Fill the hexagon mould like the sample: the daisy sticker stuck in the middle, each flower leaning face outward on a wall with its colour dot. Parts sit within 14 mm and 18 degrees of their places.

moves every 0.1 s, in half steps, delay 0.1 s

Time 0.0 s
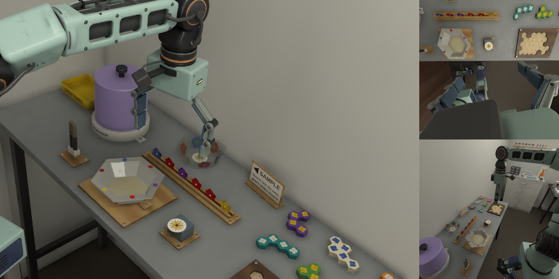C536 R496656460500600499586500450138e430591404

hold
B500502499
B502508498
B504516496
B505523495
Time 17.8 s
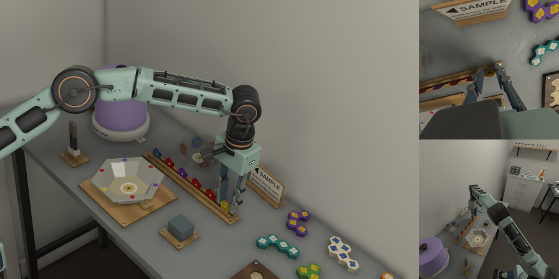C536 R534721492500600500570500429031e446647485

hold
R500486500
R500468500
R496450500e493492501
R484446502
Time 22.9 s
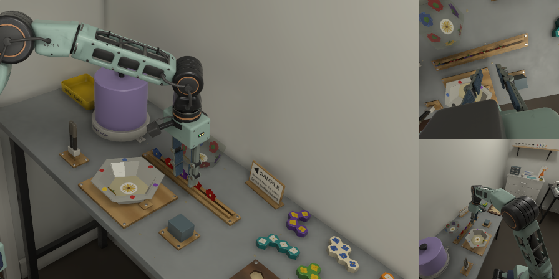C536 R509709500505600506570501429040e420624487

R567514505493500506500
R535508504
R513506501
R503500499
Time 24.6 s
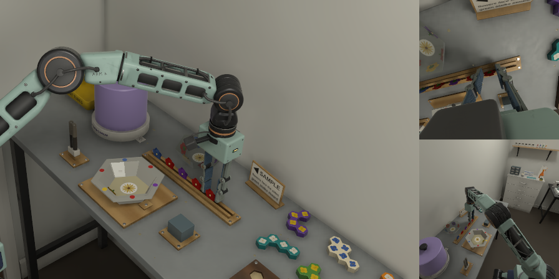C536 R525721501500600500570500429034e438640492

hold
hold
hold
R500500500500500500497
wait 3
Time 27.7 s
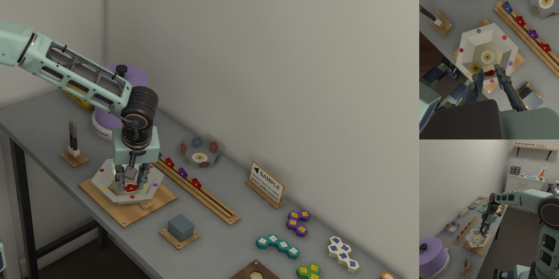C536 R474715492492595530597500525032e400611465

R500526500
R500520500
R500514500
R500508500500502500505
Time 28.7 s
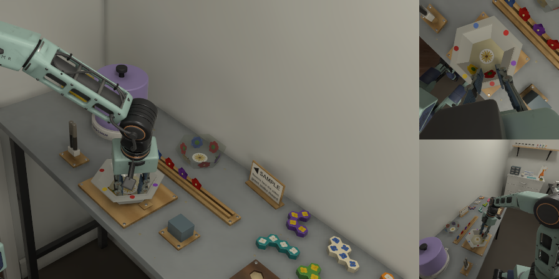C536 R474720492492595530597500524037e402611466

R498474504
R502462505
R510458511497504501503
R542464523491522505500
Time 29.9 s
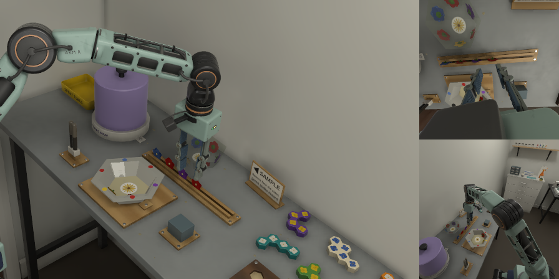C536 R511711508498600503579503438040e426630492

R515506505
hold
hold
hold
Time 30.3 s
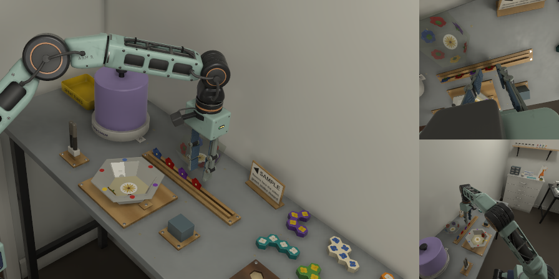C536 R516712510499600499570500428040e430635495

hold
hold
R500512500
R500524500501500498500
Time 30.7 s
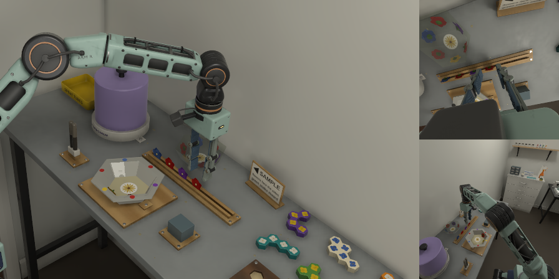C536 R516712510500600500570500428040e429634495

R500534500
R500534500
R502530501
R500518500500500500495
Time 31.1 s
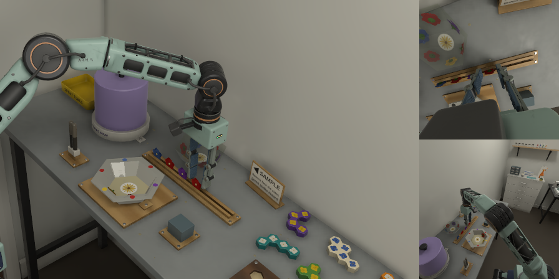C536 R516720510500600500570500429040e430635495

R500508500
R500502500
hold
R501500498500500500497
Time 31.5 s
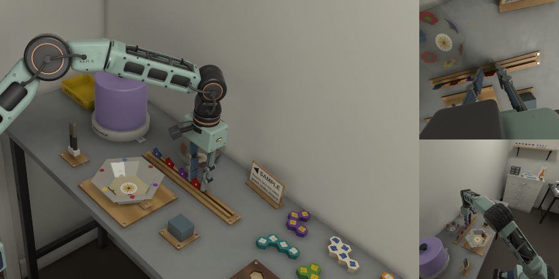C536 R516721510500600500570500429035e430636496

hold
R500500500
hold
hold
R500484500
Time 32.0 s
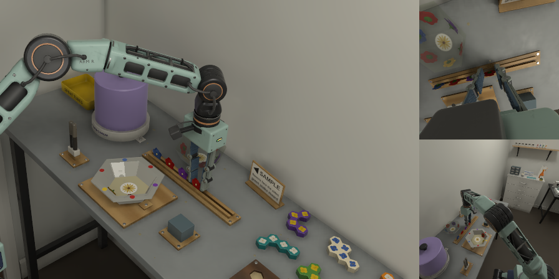C536 R516721510500600500570500429032e430636496

R498466499
R494450499
R483446499500504500500
R450454496500516496500
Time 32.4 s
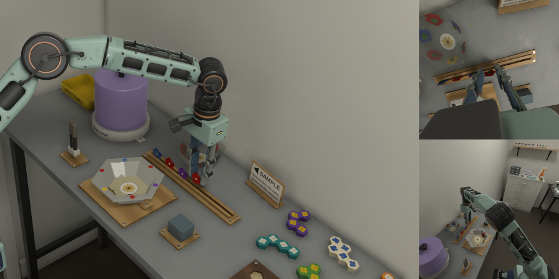C536 R515715510500600500570500428032e429634494

R416470492498532490500
R392484493497550486500e372428484
R384496491499564482500e365432470
R383500489502568479500
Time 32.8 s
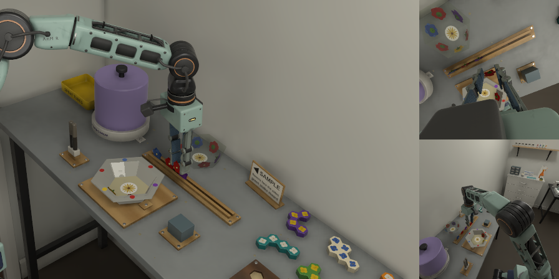C536 R499708509508600499552495414032e410621491

R390502487504566480500
R402506490505560483500
R413508495506554485500
R424508495507548488500
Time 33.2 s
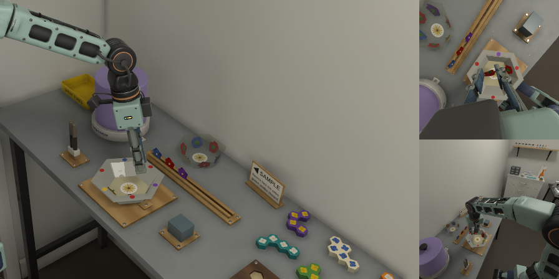C536 R476708507522597495505494400032e386609474

R437510495507540490500
R456508496504530491500
R477506499502516494500
R492504499501506498500
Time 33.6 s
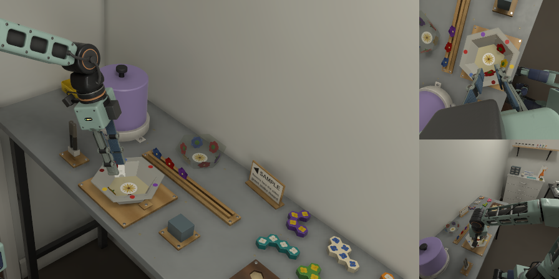C536 R462710506530595492476499403032e385607455

hold
hold
hold
hold
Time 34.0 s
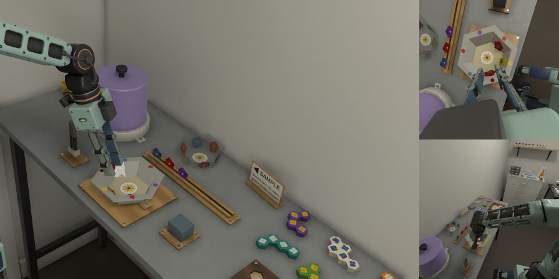C536 R461711506530595491473500404032e385607454

hold
R500510500
R500520500
R501528498
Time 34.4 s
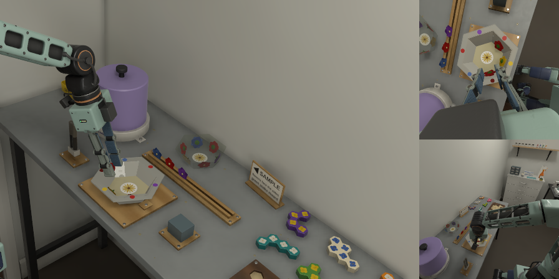C536 R461712506530595491473500404032e385607454

R501530498502500501500
R500526500
R499518502
R500512500
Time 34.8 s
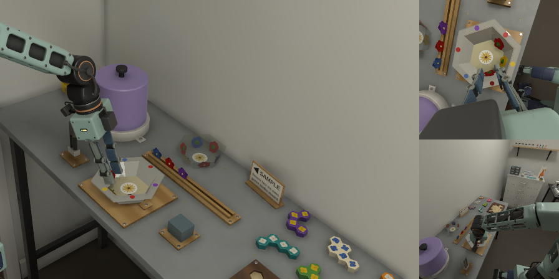C536 R461718505530595492473501404032e384607459

R498508499500500500505
hold
hold
hold
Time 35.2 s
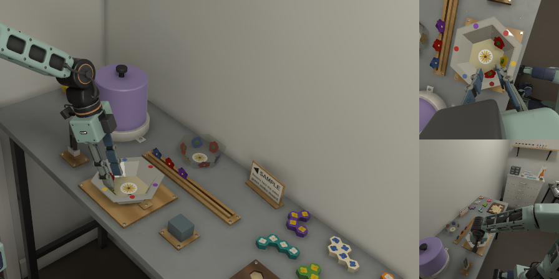C536 R461719505530595492473500404037e384607461

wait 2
R503486499
R504474500
R509462500
R516458503499496502503
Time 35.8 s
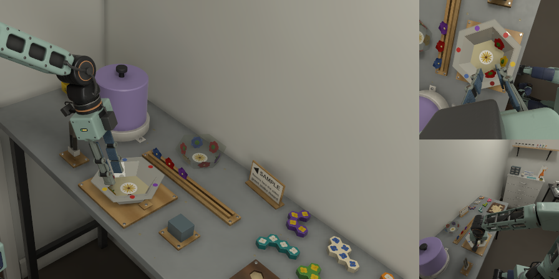C536 R462716505530595492473501404037e384607457

R540466509495480507500
R566478518493466512500
R582488527491456516500e517520632
R586494528490446518500
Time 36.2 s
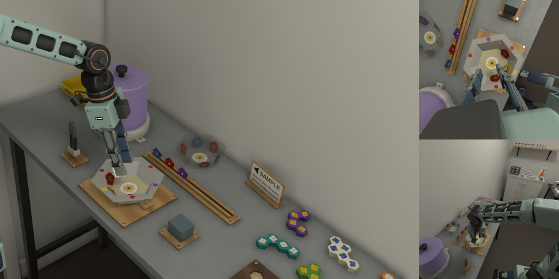C536 R470709507526596493486497401040e384608467

R588502527492438518500
R598506531495430522500
R608510533499422523500
R598514529502426520500
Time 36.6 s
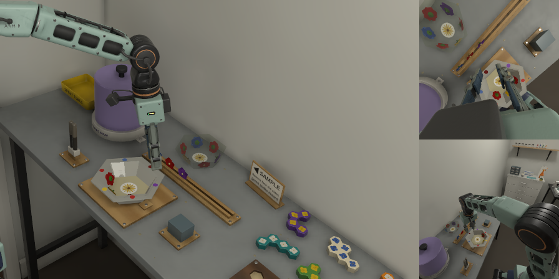C536 R489709514513599496531492405040e399617491

R576512522503442514500
R546508514503462508500
R519506506501484503500
R504500502
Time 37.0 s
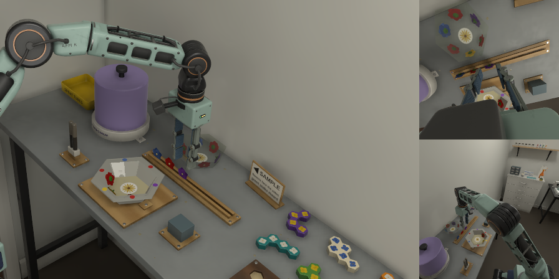C536 R506712519500600500569500427040e422630497

R502498501501500498500
R501500498
hold
hold
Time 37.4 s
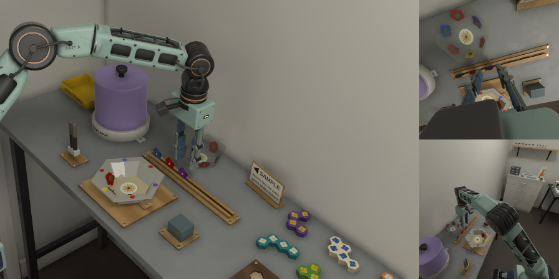C536 R507712519500600500570500429040e422630497

hold
R499512502
R499526502
R501536503
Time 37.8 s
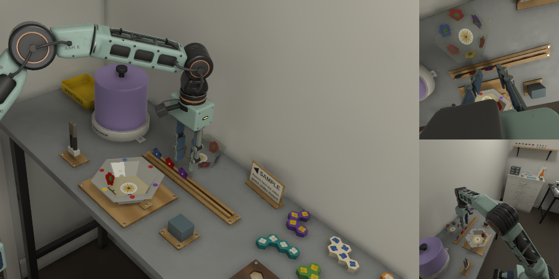C536 R506714519500600500570500428040e422630497

R500536500
R500530500
R500518500500500500494
R500510500
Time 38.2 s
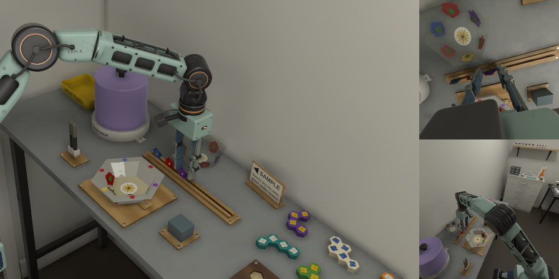C536 R507721519500600500570500428040e423632498

hold
hold
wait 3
R500500500500500500497
hold
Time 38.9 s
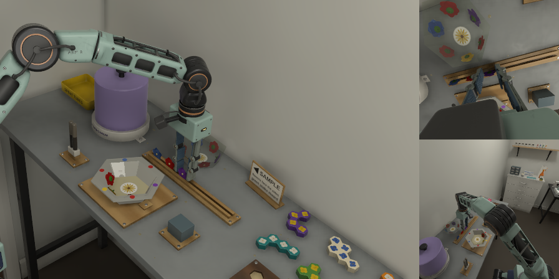C536 R506721519500600500570500428034e423632498

hold
hold
hold
R500484500
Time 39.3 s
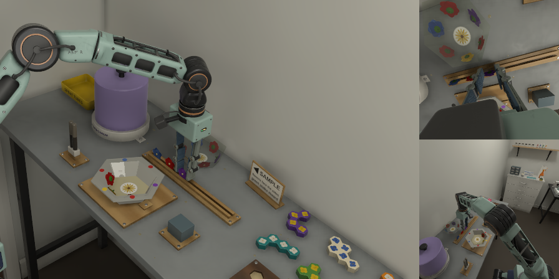C536 R506721519500600500570500428032e423632498

R500466500
R498450499
R495448496500498500500
R487454490500484500500
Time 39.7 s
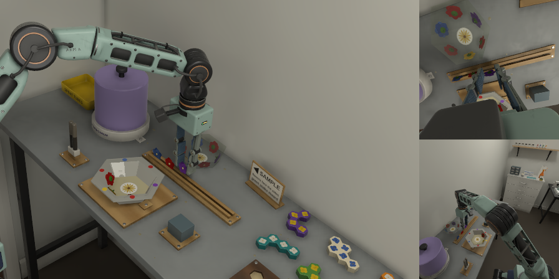C536 R506715519500600500570500428032e422631497

R477470482500466504500
R468486473505438509500e491482474
R464496467508414512500
R460500467510400511500
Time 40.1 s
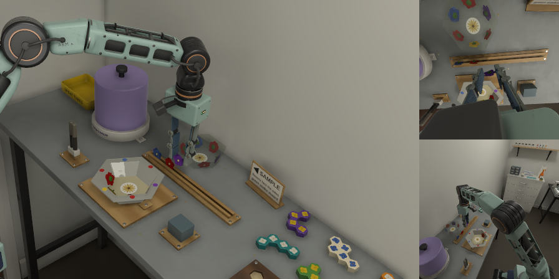C536 R502708516497600501586503449032e420626492

R462502468512396512500
R462500468515394511500
R462500468519396511500
R460500467522396510500
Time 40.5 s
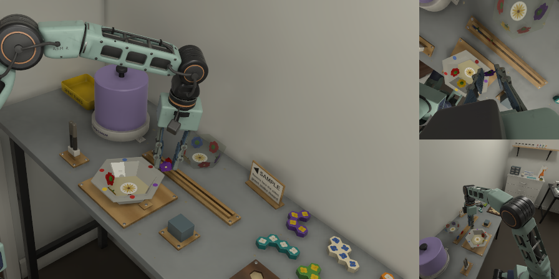C536 R493708509486599504596513524032e420623484

R464502467525398508500
R468506473525408507500
R475508478522424505500
R480510485515446505500
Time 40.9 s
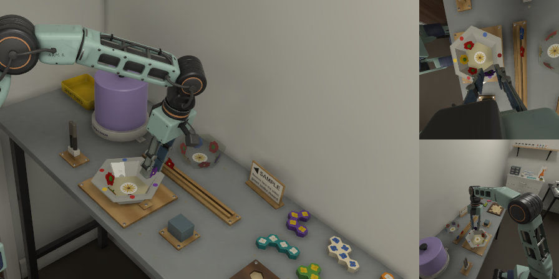C536 R485709501474596508547505588032e420620475

R489510491510468502500
R493508495506484502500
hold
hold
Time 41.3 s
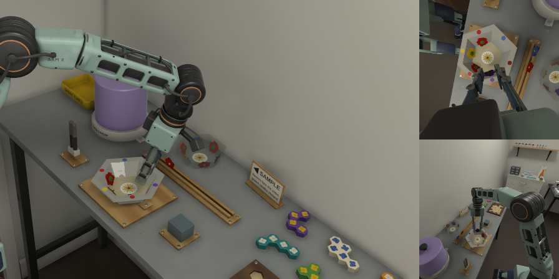C536 R482711499470595509527500596032e421620474

hold
hold
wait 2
R500512500
R500522500
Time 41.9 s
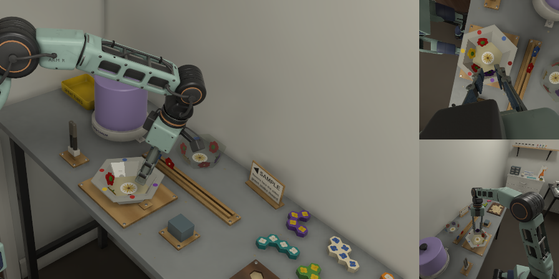C536 R482711500470595508527500596032e421620474

R500530500
R500532500e504504511
R500528500
R500520500
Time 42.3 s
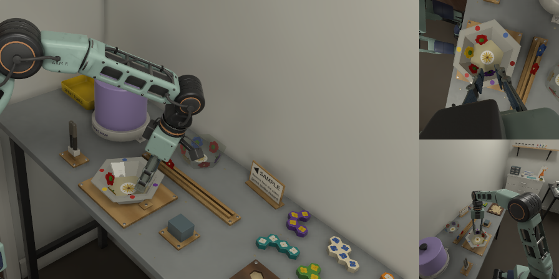C536 R482717500470595508527500596032e422621475

R500512500
R500506500498500499505
hold
hold
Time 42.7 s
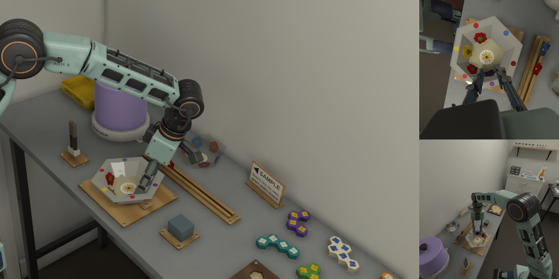C536 R482720499470595508527501596037e423622476

hold
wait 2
R497488501
R495474502
R495462502
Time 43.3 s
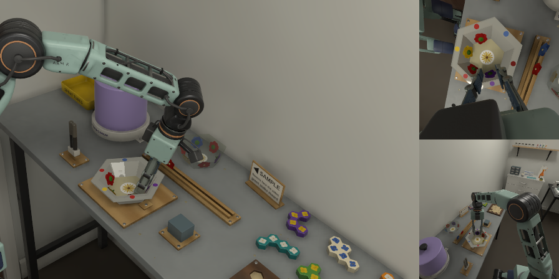C536 R482718500470595508527501596037e422621476

R496458505500502500503
R502464512496514498500
R510476522490532498500
R518488534482560497500
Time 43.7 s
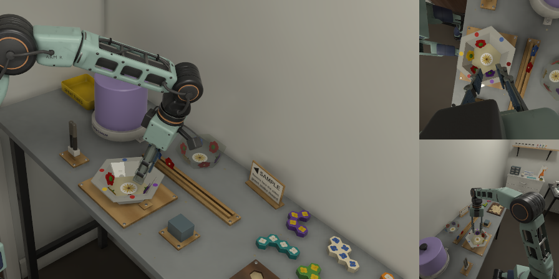C536 R482710501472596508535502594040e419620475

R525496543476584496500
R525500548475596493500
R529502549475602492500
R527500549478604490500
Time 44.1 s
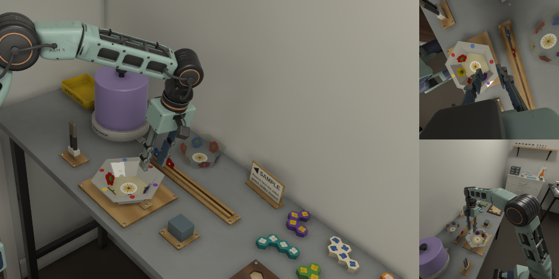C536 R487709511480598506583514554040e419621481

R529500549481606489500
R527500549483606488500e488516547
R526502546486604487500e487518549
R523508543490594489500e491516542
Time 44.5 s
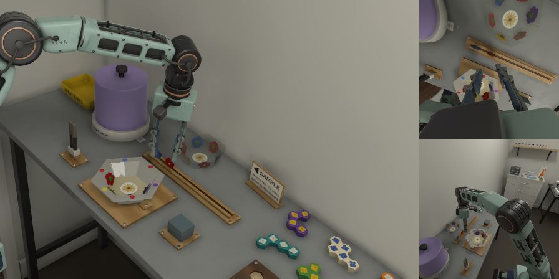C536 R494709523493600501595507468040e417625493

R520512535494580489500e494514534
R514514523499554493500e493510525
R507514514500534496500e495508515
R505510504499518497500
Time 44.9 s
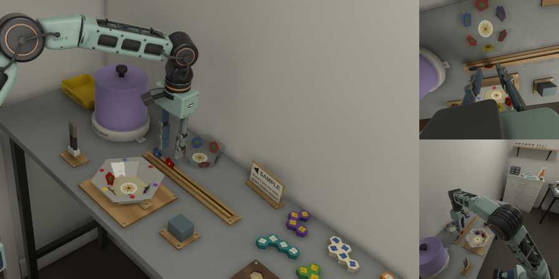C536 R497711528499600500574500432040e416627498

R501506503
hold
hold
hold
hold
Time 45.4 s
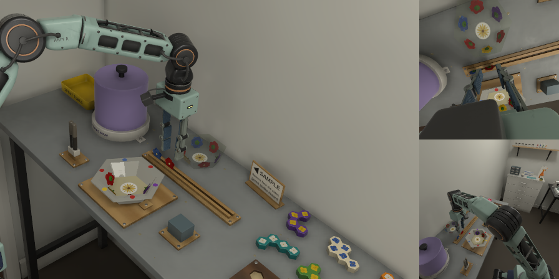C536 R497713529500600499570500428040e416628499

hold
R500512500503500499500
R503524499
R503532499
R502534501
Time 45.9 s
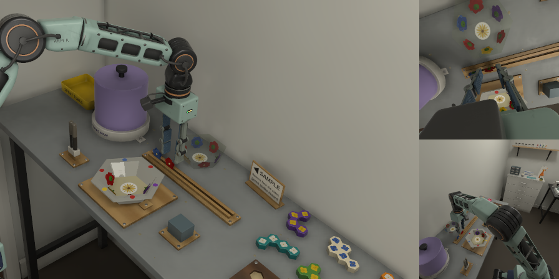C536 R497716528500600500570500428040e416628499

R500528500
R500518500500500500495
R499508502
hold
